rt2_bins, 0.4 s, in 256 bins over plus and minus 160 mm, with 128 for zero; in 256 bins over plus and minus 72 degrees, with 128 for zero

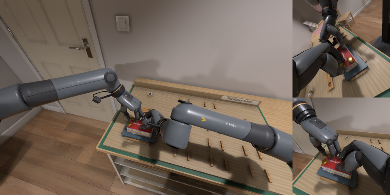R 457 25 93, 14 60 -79, 97 -23 0, 14, tips 17 32 124, 25 62 124, 6 62 124, -13 40 66. L 492 81 88, -1 0 -100, 29 96 0, 20, tips 18 -27 124, 25 -63 125, 6 -63 124, -13 -41 60. Base. Camera 133 2 558, 73 2 -68, 3 -100 0

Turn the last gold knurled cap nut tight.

0 128 128 128 128 128 128 215 128 128 128 128 128 128 128 128 128 128 128 128 128 128 127 129 128 193 218 127 123 128 128 131 128 128 130 128 128 128 134 128 128 128
